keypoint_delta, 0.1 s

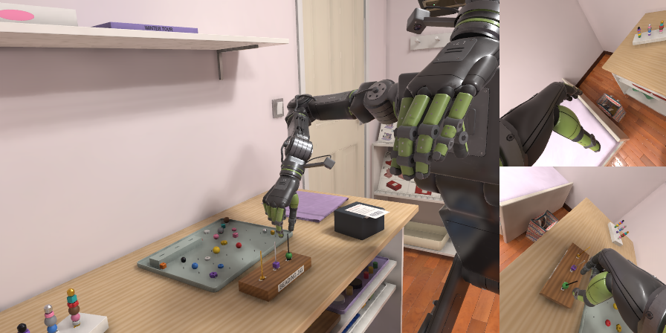R 68 397 965, 0 100 0, -61 0 -79, 19, tips 15 23 124, 15 70 125, 7 44 68, -10 41 59, -22 40 54. L 213 108 459, 0 100 0, 85 0 53, 96, tips 15 12 123, 21 -106 124, 4 -106 125, -13 -107 122, -28 -104 102. Base. Camera 511, -2 22 97, 100 7 0

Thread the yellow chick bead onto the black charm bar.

R466492519500500494502500505t500501500i500501500m499499505r500500502l501499504 L500500500500500500500500500 B500500500
